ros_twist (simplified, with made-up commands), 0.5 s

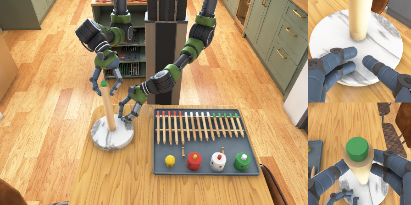R 589 -227 1188, 74 0 -68, 1 -100 1, 25, tips 0 -21 144, 12 21 146, -12 21 146. L 538 -187 1000, 63 -54 -56, -66 -75 -1, 8, tips 0 13 145, 12 -12 147, -12 -12 146. Base. Camera 1237 -34 1762, -72 -2 -69, -3 100 0

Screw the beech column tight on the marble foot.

right_twist: {linear: {x: 0.005, y: 0.007, z: 0.000}, angular: {x: 0.00, y: -0.01, z: -1.63}}
right_gripper: {position: 0.010}
right_thumb: {thumb_x: 0.000, thumb_y: -0.005, thumb_z: 0.003}
right_index: {index_x: 0.000, index_y: 0.003, index_z: 0.003}
right_middle: {middle_x: 0.000, middle_y: 0.003, middle_z: 0.003}
left_twist: {linear: {x: -0.001, y: 0.001, z: 0.000}, angular: {x: 0.00, y: 0.00, z: 0.00}}
left_gripper: {position: 0.017}
left_thumb: {thumb_x: 0.000, thumb_y: 0.000, thumb_z: 0.000}
left_index: {index_x: 0.000, index_y: 0.000, index_z: 0.000}
left_middle: {middle_x: 0.000, middle_y: 0.002, middle_z: 0.000}
cmd_vel: {linear: {x: 0.000, y: 0.000}, angular: {z: 0.000}}
